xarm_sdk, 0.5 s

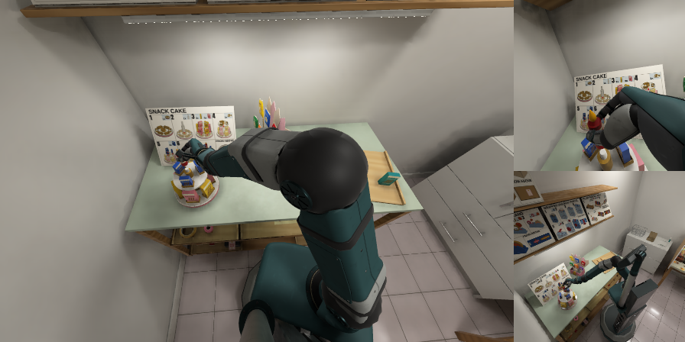R 316 603 260, -23 78 -58, 96 28 0, 10, tips 15 30 124, 15 65 125, 7 45 62. Base. Head 18 56. Camera 7 196 771, 53 17 -83, 31 -95 0
arm.set_servo_cartesian([315.9, 603.5, 260.0, -179.8, -54.5, 106.3])
arm.set_gripper_position(92)
arm.move_thumb(15.0, 29.5, 124.3)
arm.move_index(15.0, 64.9, 125.4)
arm.move_middle(6.7, 44.8, 62.4)
base.move(0.0, 0.0, 0.0)
head.move(18.1, 55.8)

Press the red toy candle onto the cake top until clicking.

arm.set_servo_cartesian([312.0, 606.0, 248.5, -179.9, -54.4, 106.9])
arm.set_gripper_position(0)
arm.move_thumb(15.9, 41.4, 120.5)
arm.move_index(16.9, 52.7, 122.1)
base.move(0.1, 0.0, 0.0)
head.move(18.0, 55.7)
